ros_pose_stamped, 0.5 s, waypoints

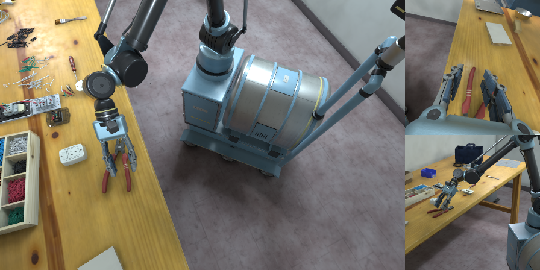R 330 707 73, -46 60 -65, 79 62 1, 51. Camera 54 829 762, 11 -42 -90, -93 -37 6
pose: {position: {x: 0.3299, y: 0.7069, z: 0.0727}, orientation: {x: -0.396, y: -0.818, z: -0.185, w: 0.373}}
gripper: {position: 0.0505}

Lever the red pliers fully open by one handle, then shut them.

pose: {position: {x: 0.3198, y: 0.7237, z: 0.0355}, orientation: {x: -0.397, y: -0.818, z: -0.185, w: 0.372}}
gripper: {position: 0.0385}
